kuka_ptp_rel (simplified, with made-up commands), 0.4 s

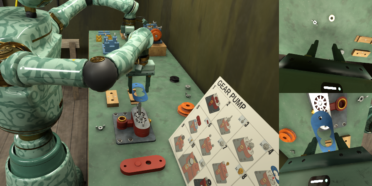R joints 107 26 -90 96 -120 111 -63, 501 -90 129, 0 1 -100, -99 -12 -1, 57. L joints 139 60 -124 107 140 -103 75, 466 332 162, -1 0 -100, 4 -100 0, 46. Torso joints 271. Base. Camera 438 -941 607, 7 86 -50, 100 -5 4

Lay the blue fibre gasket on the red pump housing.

R: PTP_REL {A1 0.23, A2 9.36, A3 -2.17, A4 3.66, A5 0.07, A6 -1.49, A7 -5.16}
R: GRIP(53.7)
L: PTP_REL {A1 -0.12, A2 -0.05, A3 0.00, A4 -0.05, A5 -0.07, A6 0.08, A7 -0.05}
